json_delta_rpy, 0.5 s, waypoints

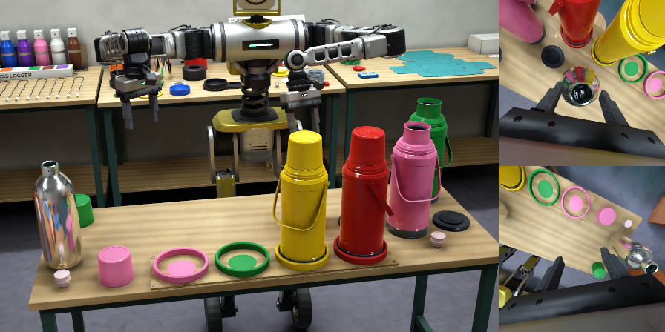R 493 -380 410, 0 0 -100, 59 -81 0, 68. L 391 82 308, 28 9 -96, 32 -95 0, 67. Base. Camera 2063 -329 973, -90 13 -41, 15 99 -1

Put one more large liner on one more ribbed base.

{"right": {"position": {"x": -0.1, "y": 0.0, "z": 0.0}, "rotation": {"roll": 0.1, "pitch": 0.1, "yaw": 0.0}}, "left": {"position": {"x": 0.1, "y": 0.6, "z": -11.5}, "rotation": {"roll": 0.0, "pitch": 0.0, "yaw": -0.1}, "grip": 0.29}, "base": {"forward": 0.1, "left": 0.1, "turn_left": 0.0}}
